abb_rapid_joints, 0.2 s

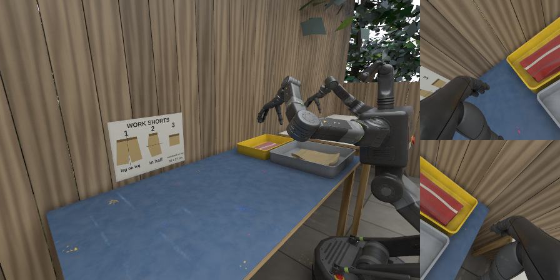R joints 100 56 -52 110 75 -104 46, 486 -271 280, 0 0 -100, 100 0 0, 96, tips 15 -12 123, 21 101 126, 4 106 126, -12 107 122, -28 105 102. L joints 113 60 -69 110 81 -95 47, 489 275 280, 0 0 -100, -100 0 0, 96, tips 15 12 123, 21 -106 124, 4 -107 126, -13 -107 122, -28 -104 102. Torso joints 198. Base. Camera -107 1299 491, 71 -66 -26, -69 -73 -3
T_ROB_R: MoveAbsJ [100.2,55.8,-51.7,110.1,75.0,-103.9,46.2], vmax, fine, tool0;
T_ROB_R: g_MoveTo 96.0;
T_ROB_R: Set_thumb [14.9,-12.4,122.9];
T_ROB_R: Set_index [20.9,101.4,125.6];
T_ROB_R: Set_middle [4.2,106.2,125.8];
T_ROB_R: Set_ring [-12.1,106.7,122.0];
T_ROB_R: Set_little [-28.2,104.5,102.1];
T_ROB_L: MoveAbsJ [113.5,60.2,-69.4,109.6,80.7,-94.8,47.2], vmax, fine, tool0;
T_ROB_L: g_MoveTo 96.0;
T_ROB_L: Set_thumb [15.1,12.3,122.9];
T_ROB_L: Set_index [21.0,-105.7,124.2];
T_ROB_L: Set_middle [3.9,-106.5,125.5];
T_ROB_L: Set_ring [-12.8,-106.7,121.6];
T_ROB_L: Set_little [-27.9,-104.4,102.1];
Set_torso [197.8];
Set_base [0.0,0.0,0.0];

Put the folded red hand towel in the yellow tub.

T_ROB_R: MoveAbsJ [100.3,56.6,-51.1,110.5,75.7,-104.3,45.9], vmax, fine, tool0;
T_ROB_R: Set_thumb [14.8,-12.5,123.2];
T_ROB_R: Set_index [21.1,105.1,124.1];
T_ROB_R: Set_middle [4.3,105.7,125.7];
T_ROB_R: Set_ring [-12.1,106.3,121.6];
T_ROB_R: Set_little [-28.1,104.6,102.2];
T_ROB_L: MoveAbsJ [113.7,61.4,-68.9,110.2,81.5,-95.3,46.6], vmax, fine, tool0;
T_ROB_L: Set_thumb [15.1,12.6,123.2];
T_ROB_L: Set_index [21.0,-105.4,124.3];
T_ROB_L: Set_middle [4.0,-106.7,125.5];
T_ROB_L: Set_ring [-13.0,-106.5,121.4];
T_ROB_L: Set_little [-27.9,-104.8,102.3];
